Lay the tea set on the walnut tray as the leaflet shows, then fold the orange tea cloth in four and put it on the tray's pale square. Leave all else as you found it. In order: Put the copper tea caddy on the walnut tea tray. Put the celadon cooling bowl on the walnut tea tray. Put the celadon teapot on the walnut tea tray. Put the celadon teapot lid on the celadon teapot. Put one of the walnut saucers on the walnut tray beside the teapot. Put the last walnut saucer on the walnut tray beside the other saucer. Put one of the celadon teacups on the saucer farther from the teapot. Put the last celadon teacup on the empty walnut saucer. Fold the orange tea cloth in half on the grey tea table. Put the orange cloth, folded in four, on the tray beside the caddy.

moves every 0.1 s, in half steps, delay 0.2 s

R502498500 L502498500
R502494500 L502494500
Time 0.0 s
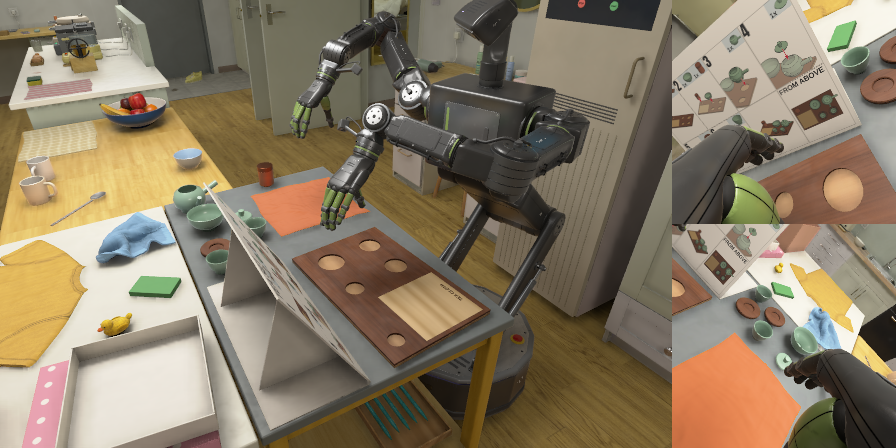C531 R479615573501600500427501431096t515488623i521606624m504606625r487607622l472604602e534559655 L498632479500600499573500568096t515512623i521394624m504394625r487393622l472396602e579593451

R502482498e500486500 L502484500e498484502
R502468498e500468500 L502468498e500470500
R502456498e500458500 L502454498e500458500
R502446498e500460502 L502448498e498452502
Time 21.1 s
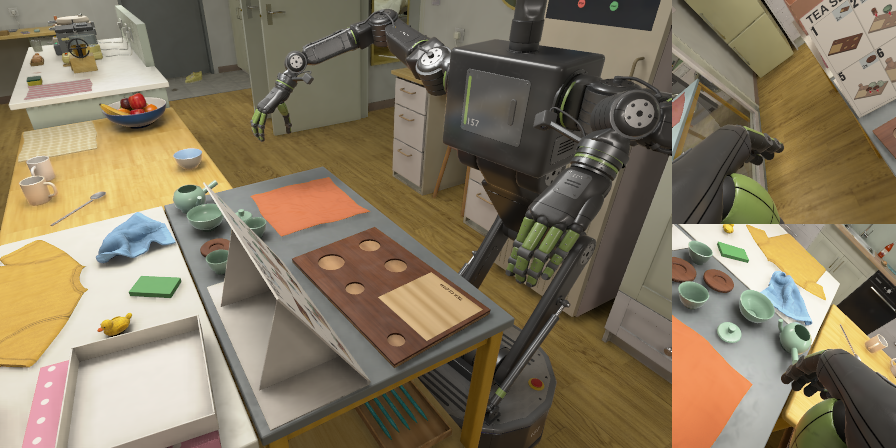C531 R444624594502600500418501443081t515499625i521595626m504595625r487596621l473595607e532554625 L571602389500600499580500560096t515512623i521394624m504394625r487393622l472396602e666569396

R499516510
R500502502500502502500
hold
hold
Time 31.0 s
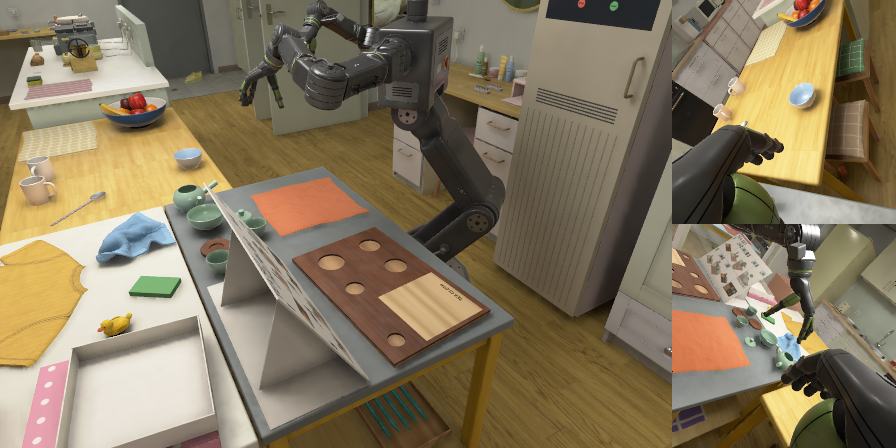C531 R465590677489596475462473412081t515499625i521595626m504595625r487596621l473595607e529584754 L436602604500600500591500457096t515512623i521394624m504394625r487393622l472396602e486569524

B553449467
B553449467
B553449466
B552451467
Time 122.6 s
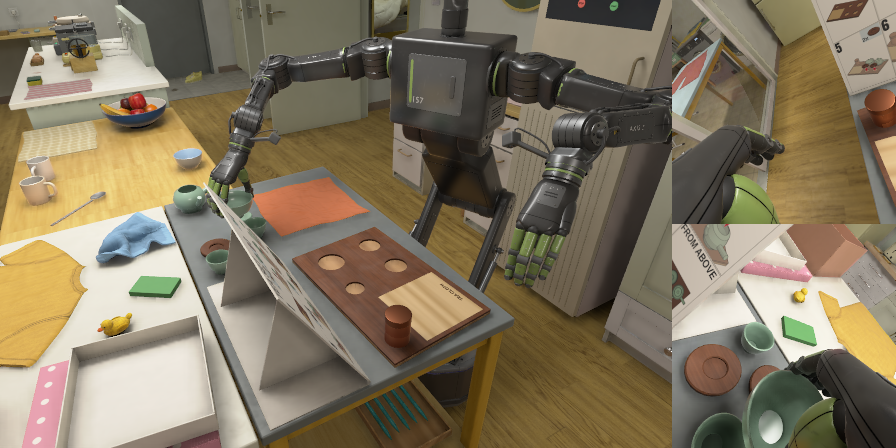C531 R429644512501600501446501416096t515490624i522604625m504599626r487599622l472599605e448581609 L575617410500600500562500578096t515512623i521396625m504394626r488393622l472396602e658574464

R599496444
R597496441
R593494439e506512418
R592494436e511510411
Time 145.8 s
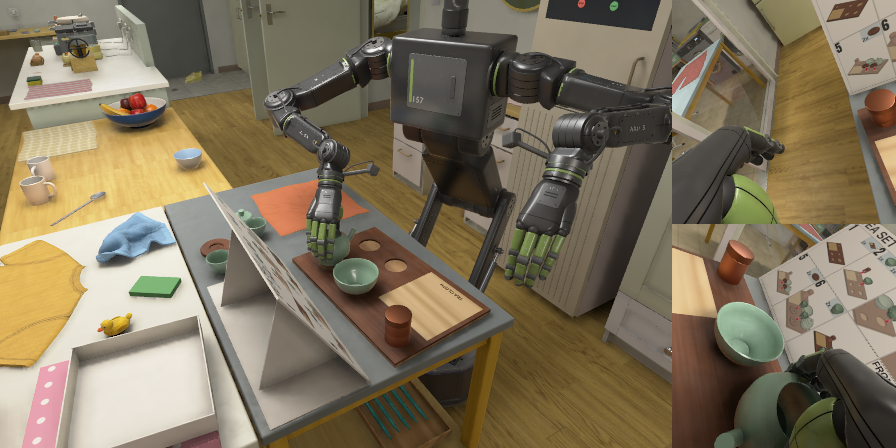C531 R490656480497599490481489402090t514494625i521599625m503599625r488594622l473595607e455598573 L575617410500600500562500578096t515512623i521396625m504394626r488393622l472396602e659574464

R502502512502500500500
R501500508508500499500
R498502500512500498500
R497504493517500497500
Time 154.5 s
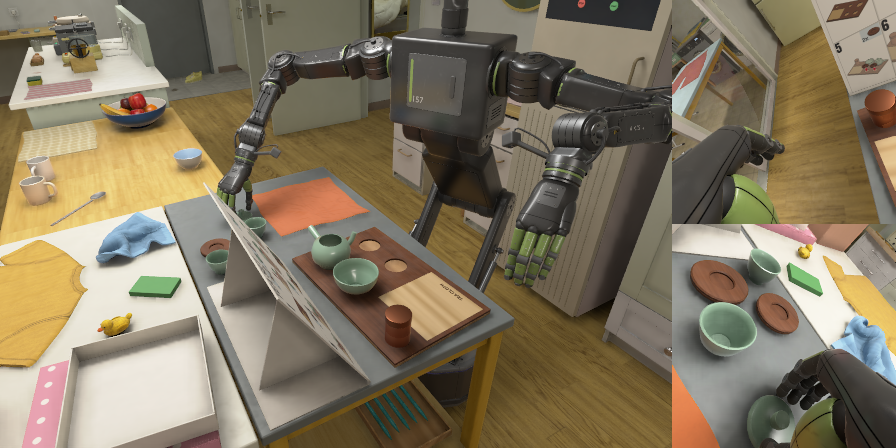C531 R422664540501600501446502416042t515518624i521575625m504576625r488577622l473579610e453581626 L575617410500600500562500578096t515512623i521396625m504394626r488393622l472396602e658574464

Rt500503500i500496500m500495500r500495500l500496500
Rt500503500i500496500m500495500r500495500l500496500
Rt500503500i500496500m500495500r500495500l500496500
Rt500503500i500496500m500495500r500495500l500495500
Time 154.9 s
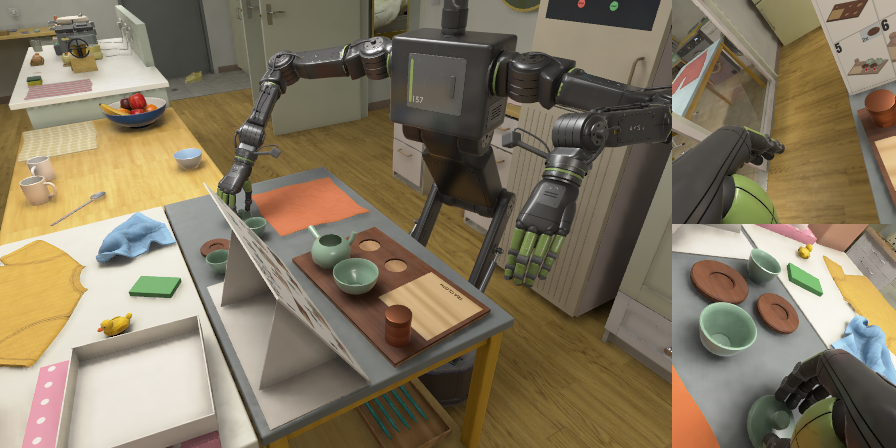C531 R422664540501600501446502416030t515524624i521569625m504568625r488569622l472572610e453581626 L575617410500600500562500578096t515512623i521396625m504394626r488393622l472396602e658574464

Rt500504500i500496500m500495500r500495500l500495500
Ri500496500m500495500r500495500l500495500
Rt500499500i500496500m500495500r500495500l500494500
Ri500495500m500495500r500495500l500494500
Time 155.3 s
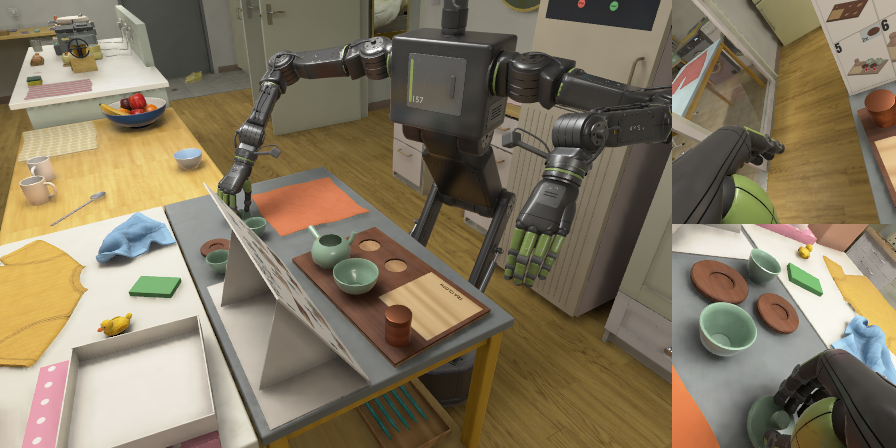C531 R422664540501600501446502416020t515528624i521564625m504562625r488563622l472567610e453581626 L575617410500600500562500578096t515512623i521396625m504394626r488393622l472396602e658574464

Ri500495500m500495500r500495500l500494500
Ri500495500m500495500r500495500l500494500
Rt500499500i500495500m500495500r500495500l500494500
Ri500495500m500495500r500495500l500494500
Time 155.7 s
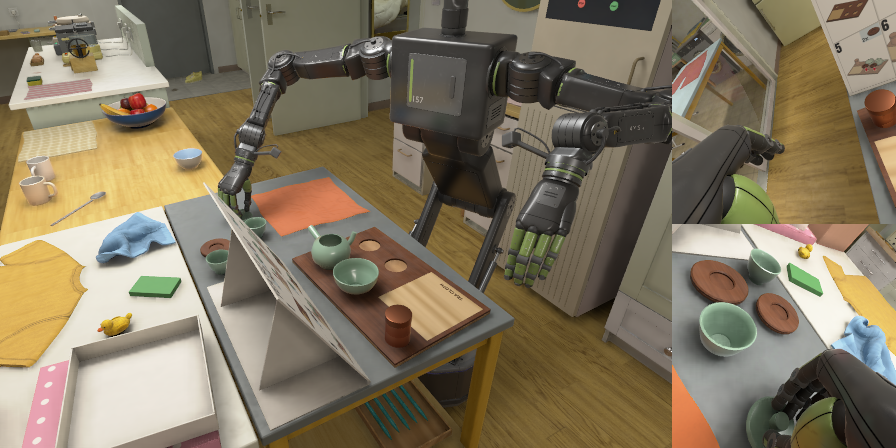C531 R422664540501600501446502416017t515526624i521558625m504556625r488557622l472559610e453581626 L575617410500600500562500578096t515512623i521396625m504394626r488393622l472396602e658574464

Ri500495500r500495500
Rt500503500i500497500m500499499r500495500l501495500
Rt500509499i500498499m500499499
Rt500511498i500498498
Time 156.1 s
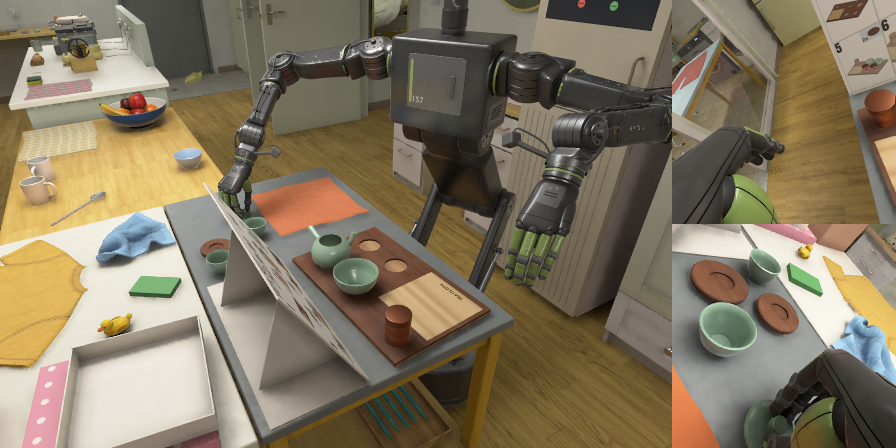C531 R422664540501600501446502416013t515524624i521553626m504552626r488551622l472553610e453581626 L575617410500600500562500578096t515512623i521396625m504394626r488393622l472396602e658574464

Rm500497499
Rt500510498i500496498m500496498
Rt500510497i499495498m500495497
Rt500511497
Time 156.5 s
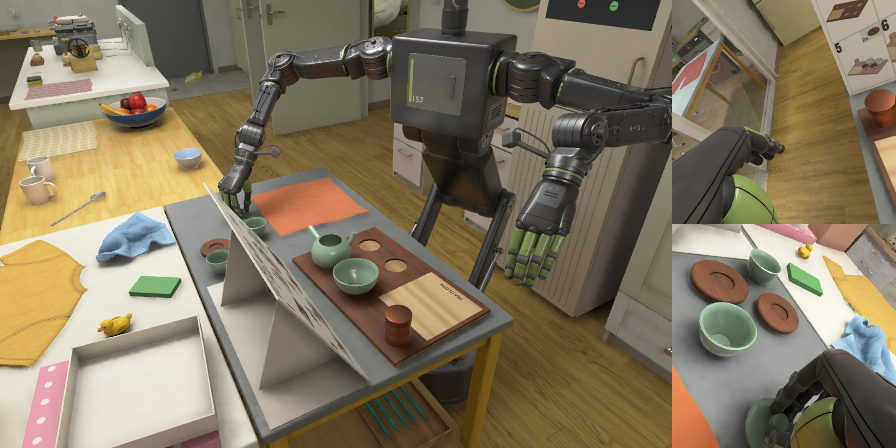C531 R422664540501600501446502416011t516528624i521553625m504554626r488549622l473551610e453581626 L575617410500600500562500578096t515512623i521396625m504394626r488393622l472396602e658574464

Rt500512497i499493498m501493497r500498500l500498500
hold
hold
hold
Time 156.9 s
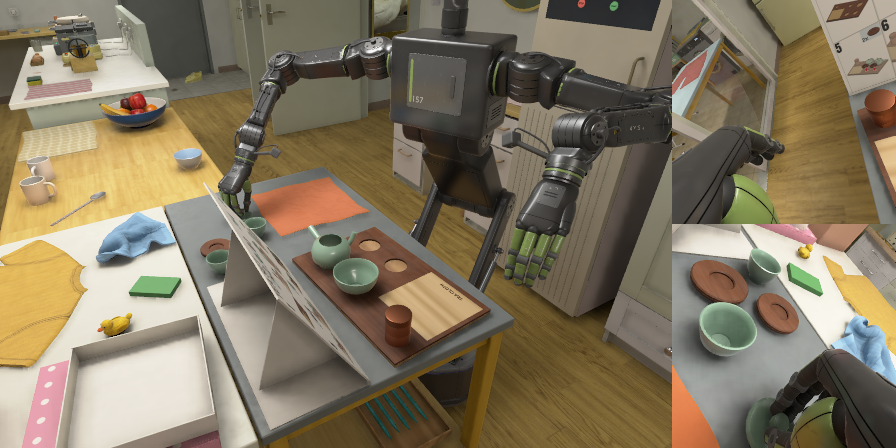C531 R422664540501600501446502416010t516528624i521553625m504553626r488548622l473550610e453581626 L575617410500600500562500578096t515512623i521396625m504394626r488393622l472396602e658574464

hold
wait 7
R502478500
R507458497
R518440487
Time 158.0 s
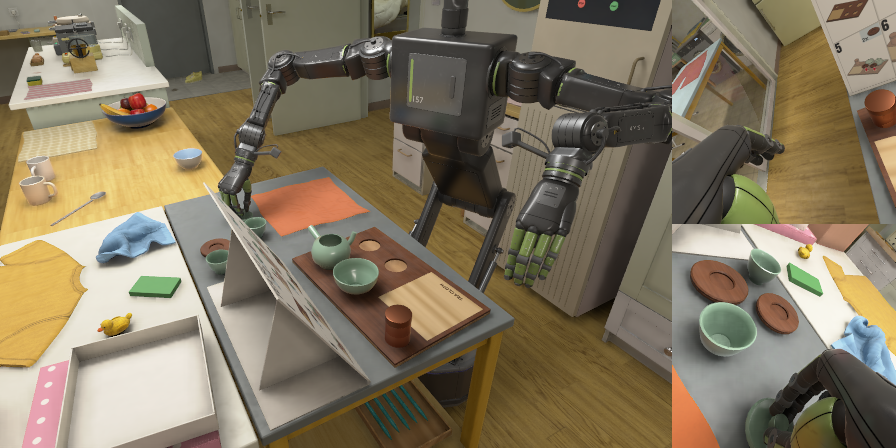C531 R422664540501600501446502416010t515528624i521552625m504553626r488547622l473549610e453581626 L575617410500600500562500578096t515512623i521396625m504394626r488393622l472396602e658574464

R531432475
R548434457e492486487
R562446444
R571458437
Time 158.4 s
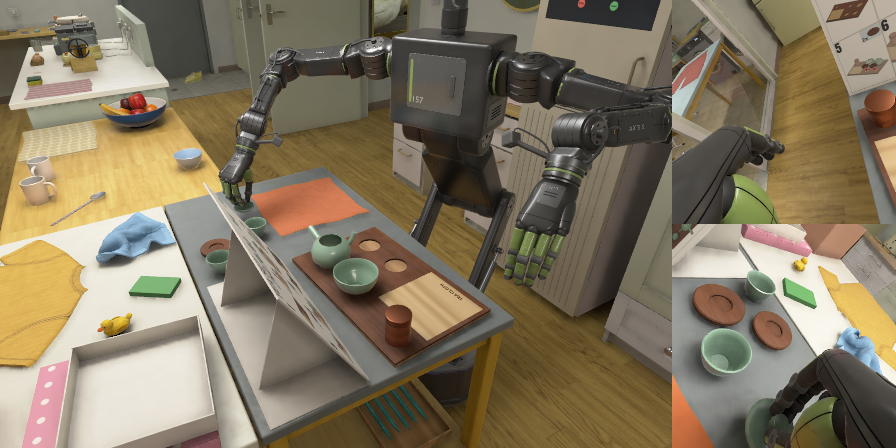C531 R425653537501600501446501416010t515528624i521552625m504553626r488547622l473549610e453579627 L575617410500600500562500578096t515512623i521396625m504394626r488393622l472396602e658574464

R576468436t500515496m500492497
R576474436t500517495i500493497
R576476434i500492497
R574476433t500517495m501492496
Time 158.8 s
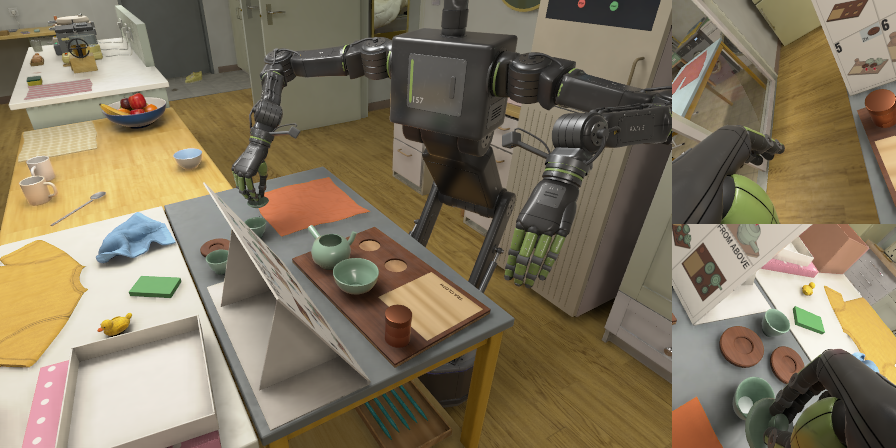C531 R440644524501600501446502416010t515528624i521552625m504553626r488547622l473549610e450579619 L575617409500600500562500578096t515512623i521396625m504394626r488393622l472396602e658574464

R576476434m501491495e490506417
R576476434e493500412
R576476436e499504409
R575478438e505508408
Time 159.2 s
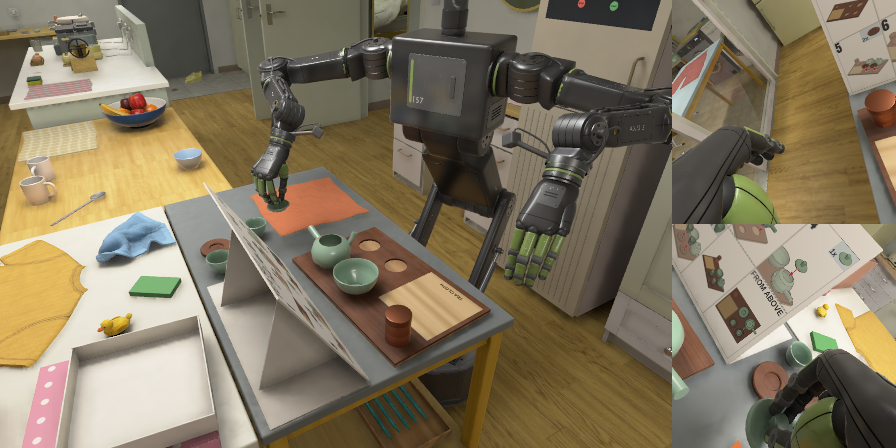C531 R456639509501600501446501416009t515529624i522552625m503553626r488547622l473549610e447582603 L575617410500600500562500578096t515512623i521396625m504394626r488393622l472396602e658574464

R576474436e512504403
R576478434e519502400
R576482436e524502403
R569490441e529504412
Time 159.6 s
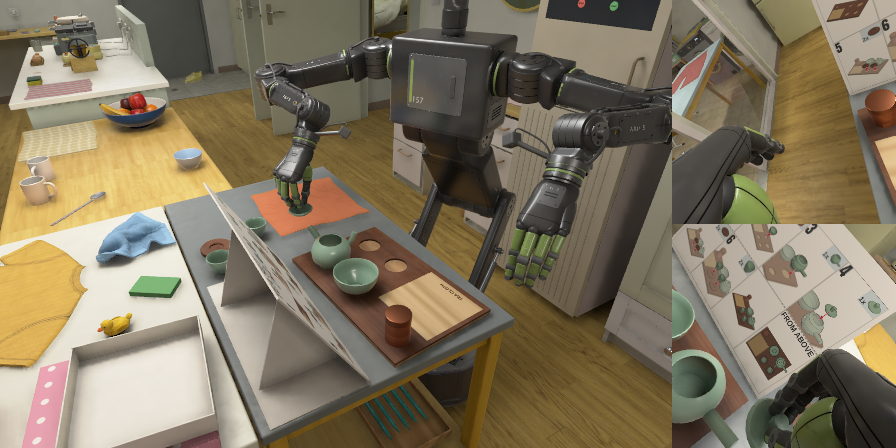C531 R472634494501600501446501416008t515529624i522552625m503553626r488547622l473549610e448582583 L575617409500600500562500578096t515512623i521396625m504394626r488393622l472396602e658574464

R559498449e531504424
R540510468e522510453
R519520485
R507516497
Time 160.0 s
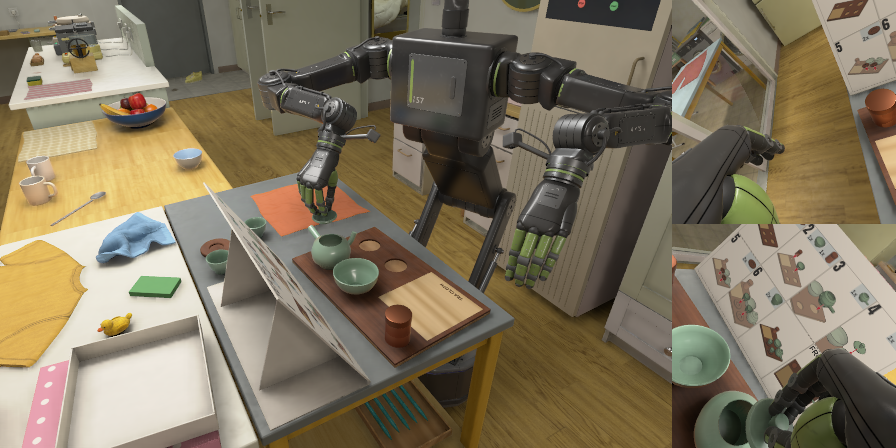C531 R488632480501600501446501416008t515529624i522552625m503553626r488547622l473549610e455583562 L575617409500600500562500578096t515512623i521396625m504394626r488393622l472396602e658574464

hold
hold
hold
hold
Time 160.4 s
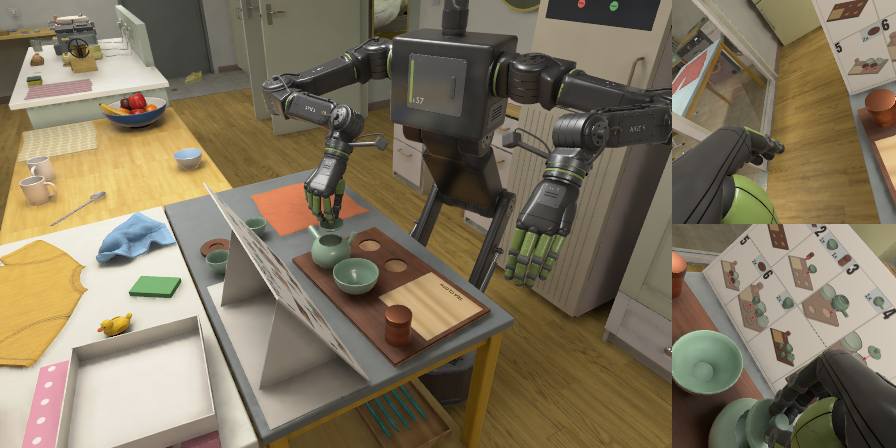C531 R490635478501600501446501416008t515529624i522552625m503553626r488547622l473549610e456585561 L575617410500600500562500578096t515512623i521396625m504394626r488393622l472396602e658574464

hold
hold
R497498504
Rm502490495
R499498504
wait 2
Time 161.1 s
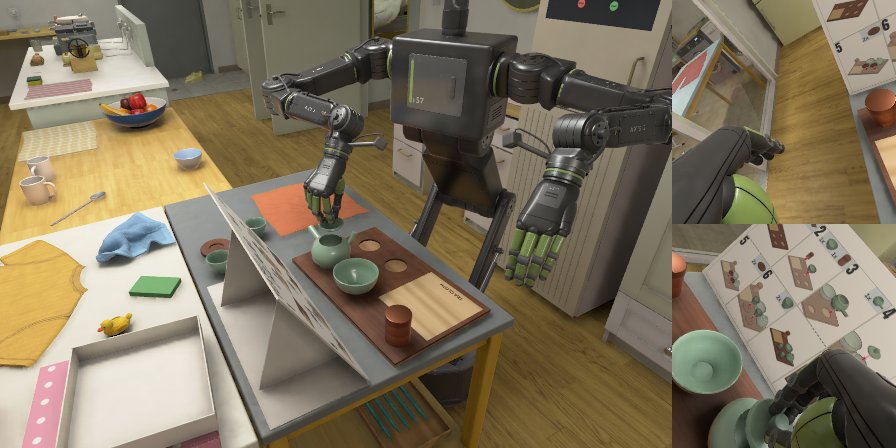C531 R490635479501600501446501416009t515529624i522552625m503553626r488547622l473549610e456585561 L575617409500600500562500578096t515512623i521396625m504394626r488393622l472396602e658574464

hold
hold
R498516502
R496534501
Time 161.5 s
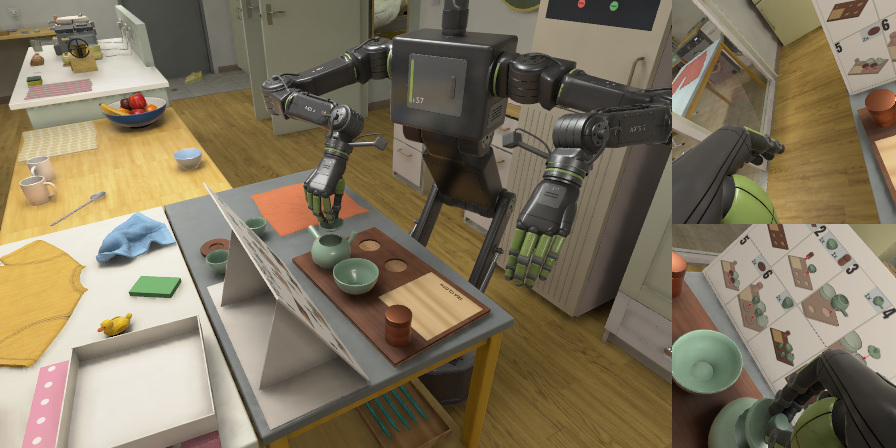C531 R490635479501600501446501416009t515529624i522552625m505553626r488547622l473549610e456585561 L575617409500600500562500578096t515512623i521396625m504394626r488393622l472396602e658574464

R496542501500500498500
R496536499
R498528502
R500516502
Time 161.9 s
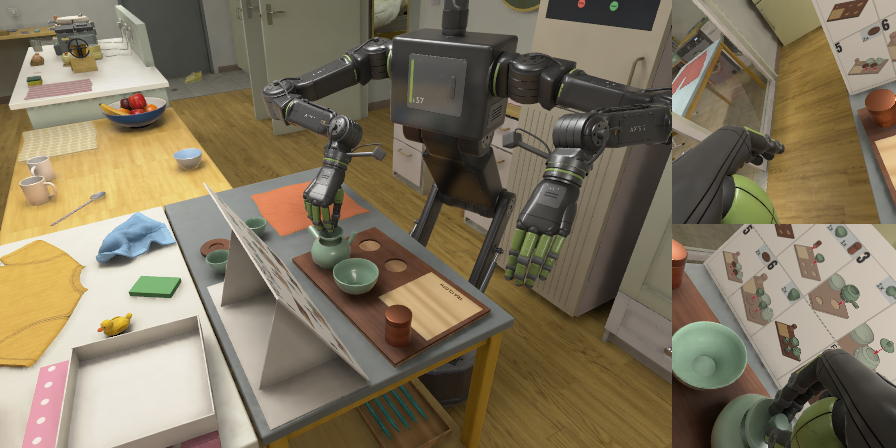C531 R489642478501600501446502416009t515529624i522552625m505553626r488547622l473549610e456588561 L575617409500600500562500578096t515512623i521396625m504394626r488393622l472396602e658574464

R499510504
R500506502
R500504502
hold
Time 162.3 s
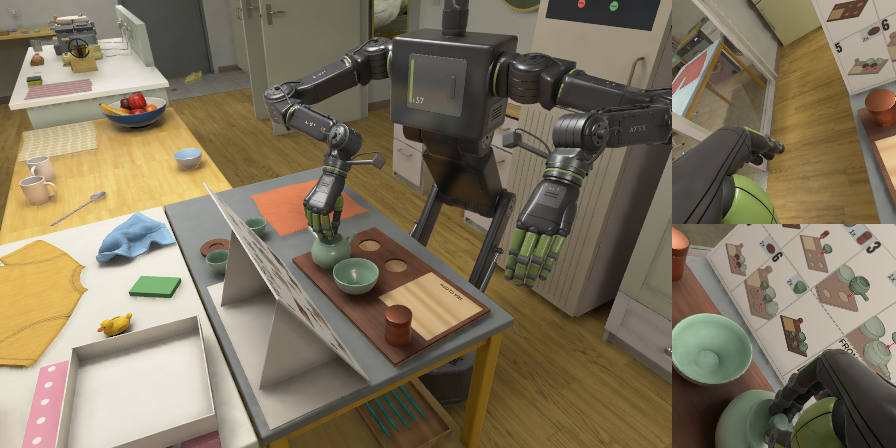C531 R489646478501600501446502416009t515528624i522552625m505553626r488547622l473549610e457591562 L575617409500600500562500578096t515512623i521396625m504394626r488393622l472396602e658574464

hold
hold
Ri499494497m500490494
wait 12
Rt501517495i499495498
hold
hold
hold
hold
hold
hold
hold
hold
R499498504t501512497i499496499m500493496
R499496504t500504499i500499500m500498499
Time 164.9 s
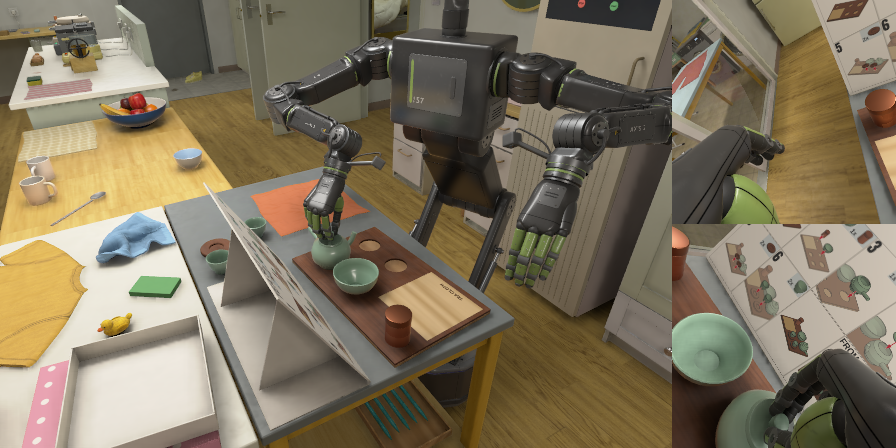C531 R489647478501600501446502416009t515528624i521552625m504553625r488547622l473549610e457591562 L575617409500600500562500578096t515512623i521396625m504394626r488393622l472396602e658574464

Rt500499500i500501500m500501500r500501500l500501500
R498492502t500496500i500503500m500503500r500504500l500504500
R491480507t500495500i500507500m501506500r500507500l500506500
R478468510t500484500i500520500m501524499r500525501l499527500
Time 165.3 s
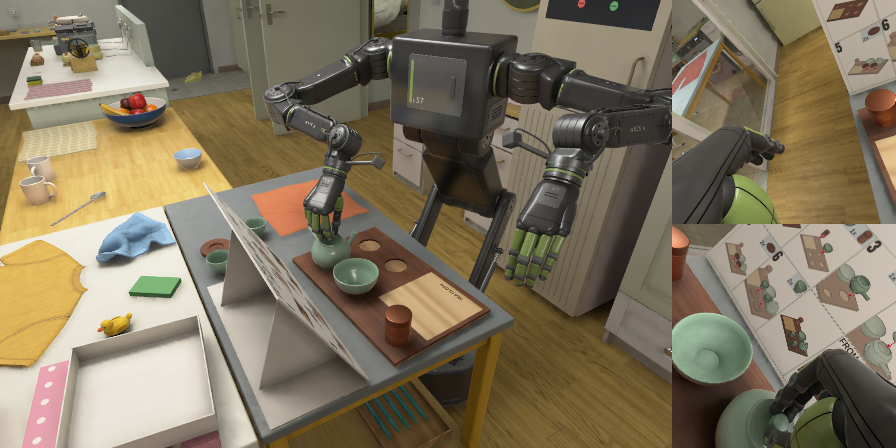C531 R489646478501600501446502416012t516527624i521553625m504554626r488547622l473549610e457591562 L575617409500600500562500578096t515512623i521396625m504394626r488393622l472396602e658574464

R452472522t500476500i500530500m500528500r499536500l501529501e478474535
R427484534t500472500i500538500m500537499r500541500l499539496e472476556
R410496542t500472496i500534498m499534498r500539497l500529493e472484570
R406506543t500482496m500525498r501523498l499525490e478494571
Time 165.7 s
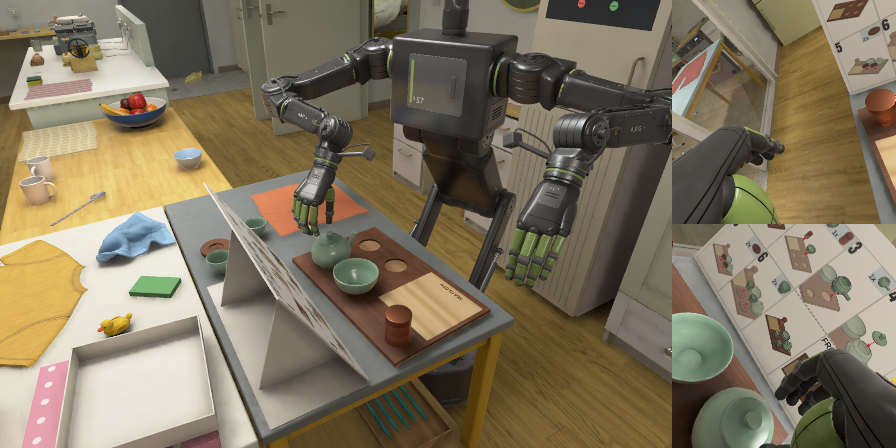C531 R481641481501600501446502416056t516508625i521578626m505579626r487577623l472577611e454588566 L575617409500600500562500578096t515512623i521396625m504394626r488393622l472396602e658574464

R402512542t500491497i500512497r500513498e482494568
R402512538m500504500e488494559
R401512534500500502500e491494553
R397512531e493490543
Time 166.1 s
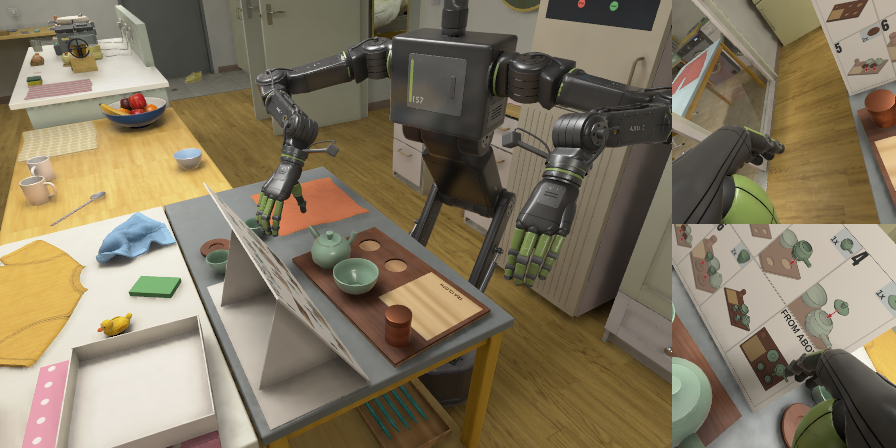C531 R461643490502600501446502416096t516486621i521607623m504609624r488608621l471606601e449585581 L575617410500600500562500578096t515512623i521396625m504394626r488393622l472396602e658574464

R396512527
R395512521
R400514516
R398516513
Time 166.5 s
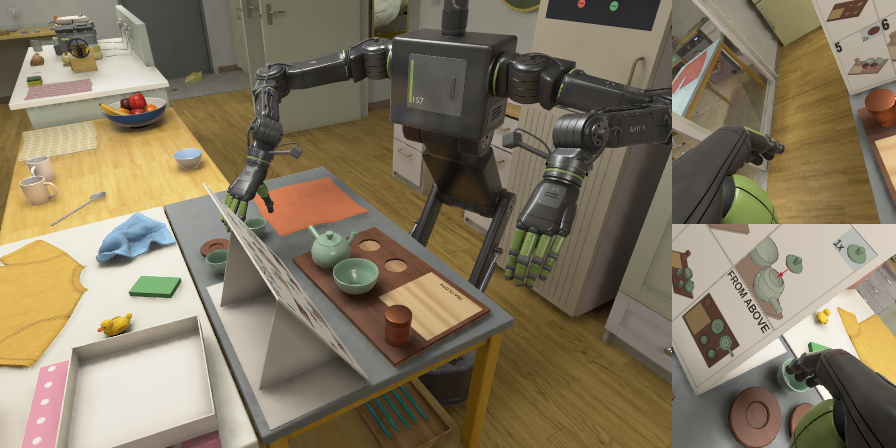C531 R438646496501600501446502416096t515485621i521608623m504609624r487609621l471607600e447584591 L575617410500600500562500578096t515512623i521396625m504394626r488393622l472396602e659575464

R409520511
R424526507
R450532506
R475530504
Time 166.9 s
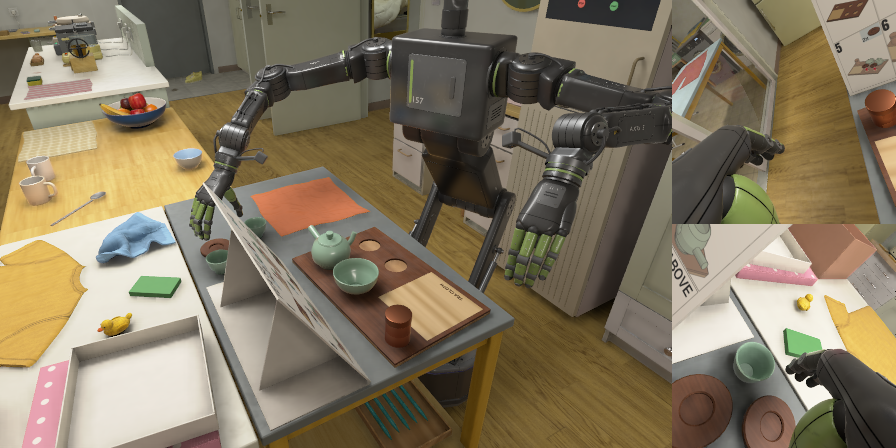C531 R417651498502600501446502416096t516485621i521608623m504609624r487609621l471607600e447585591 L575617410500600500562500578096t515512623i521396625m504394626r488393622l472396602e658574464

R491516503
hold
hold
hold
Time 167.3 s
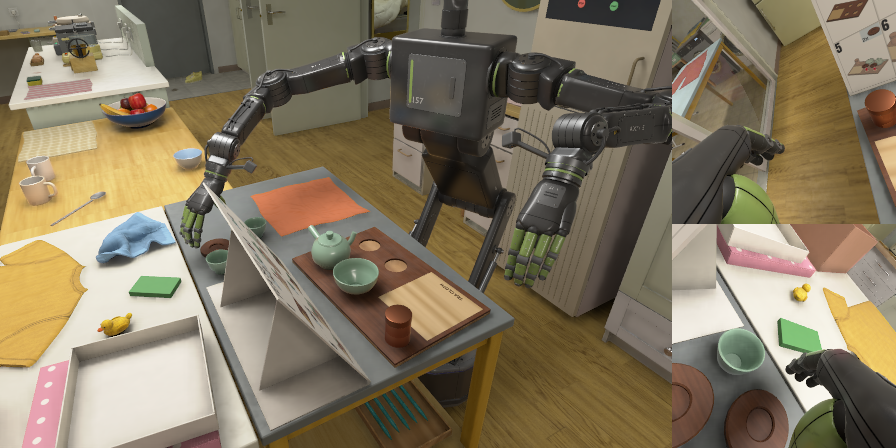C531 R412656498501600501446502416096t516485621i521608623m504609624r487609621l471607600e448588589 L575617410500600500562500578096t515512623i521396625m504394626r488393622l472396602e659574464

hold
R502498500
hold
hold
R502498502
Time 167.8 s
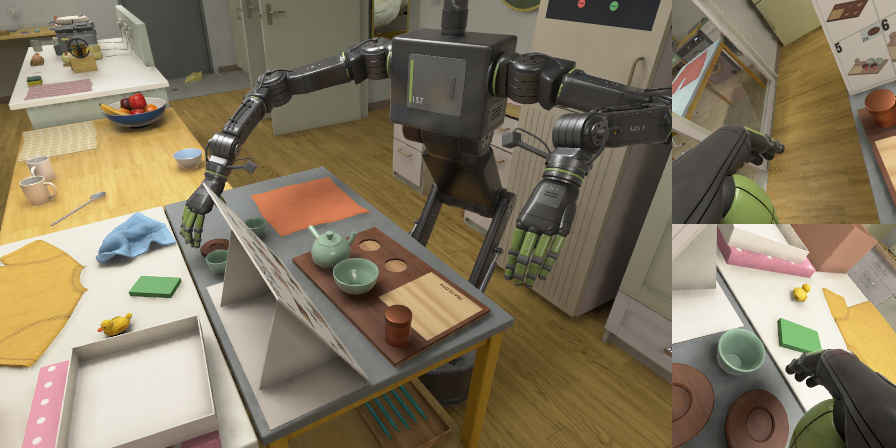C531 R412656498501600501446502416096t516485621i521608623m504609624r487609621l471607600e448588588 L575617410500600500562500578096t515512623i521396625m504394626r488393622l472396602e659574464

hold
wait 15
R502512500
R502526500498500502500
R502534500
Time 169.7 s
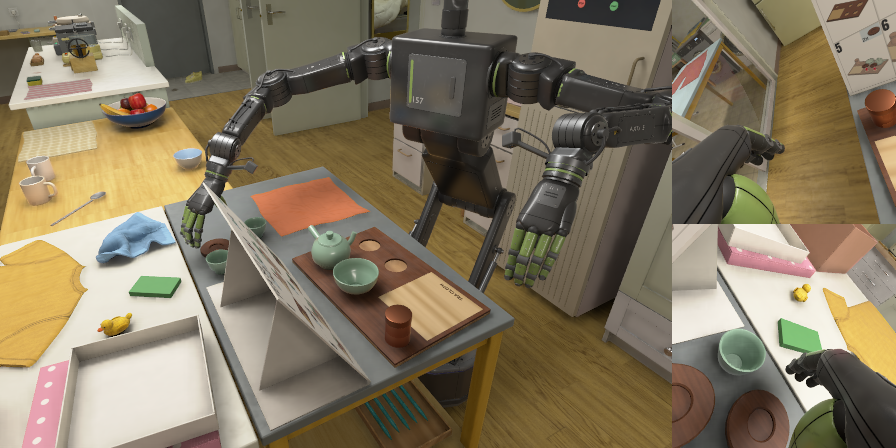C531 R412656498501600501446502416096t516485621i521608623m504609624r487609621l471607600e448588588 L575617410500600500562500578096t515512623i521396625m504394626r488393622l472396602e659574464

R502534500e504512487
R502532500498500500500e504512487
R502524500e504510490
R502514502
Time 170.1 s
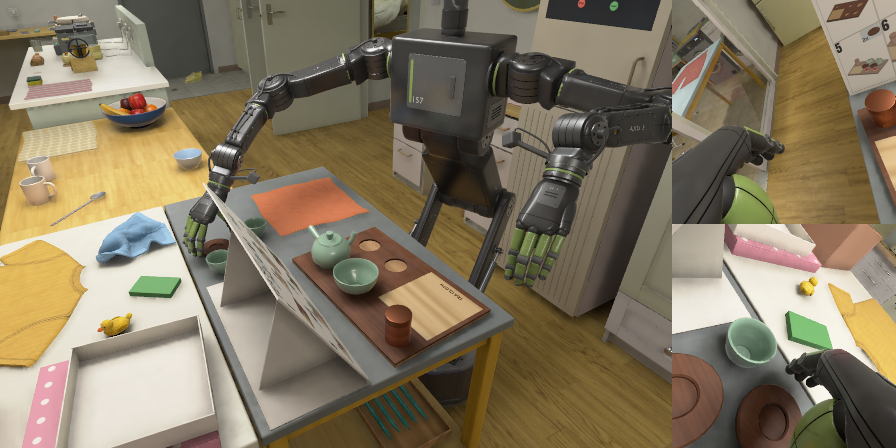C531 R413664498501600500446501416096t516485621i521608623m504609624r487609621l471607600e449590587 L575617410500600500562500578096t515512623i521396625m504394626r488393622l472396602e659574464

hold
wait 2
Ri500499501m500498501r500498501l501499501
Rt499510503i500489503m500487501r500487501l501489506
Ri500488503
